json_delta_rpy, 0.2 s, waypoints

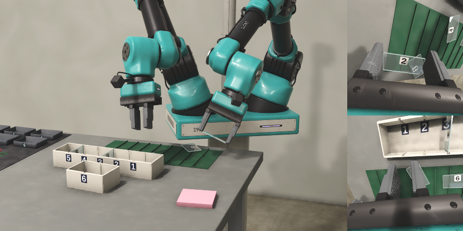R 708 -428 109, 40 -3 -92, -45 -88 -17, 22. L 679 -226 67, 18 -47 -86, -39 -84 38, 69. Camera 1993 -559 445, -96 16 -24, 17 99 0

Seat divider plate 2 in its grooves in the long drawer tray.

{"right": {"position": {"x": -2.6, "y": 24.8, "z": 7.5}, "rotation": {"roll": 3.8, "pitch": 0.9, "yaw": 1.8}}, "left": {"position": {"x": 4.4, "y": -8.4, "z": 9.8}, "rotation": {"roll": -7.1, "pitch": -5.1, "yaw": -10.1}, "grip": 0.68}}
